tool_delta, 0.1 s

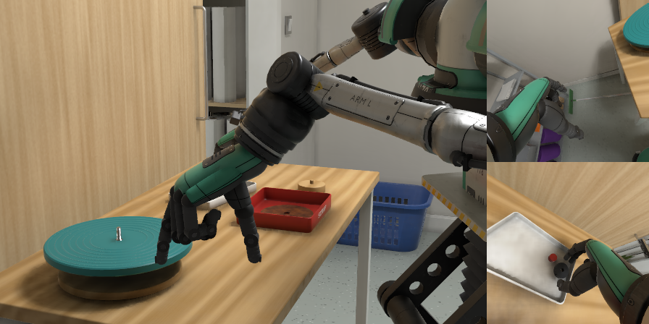R -35 451 1649, 2 100 0, -81 2 59, 45, tips 15 17 124, 23 76 125, 6 77 126, -10 40 66, -21 39 60. L -44 291 721, -1 100 0, 100 1 5, 64, tips 16 7 124, 16 -100 125, 6 -44 74, -10 -40 66, -21 -39 60. Base. Camera 1292, 0 25 97, 100 1 0

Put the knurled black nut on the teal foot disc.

R500504519500500500500t500500500i500500500m500500500r500500500l500499500 L500500500t500500500m500500500r500500500l500500500 B500500500
